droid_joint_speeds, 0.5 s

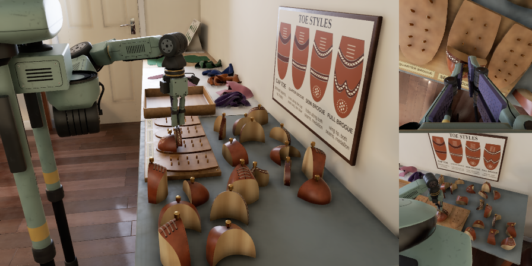R joints -92 102 67 132 66 98 -57, 522 124 919, 0 0 -100, 22 -98 0, 9. Torso joints 594. Base. Camera 309 -907 1312, 25 89 -39, 96 -28 -1

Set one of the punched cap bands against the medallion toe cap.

[-0.02, -0.03, 0.04, 0.04, 0.05, -0.02, 0.00, 1.00, 0.000, 0.000, 0.000, 0.000]
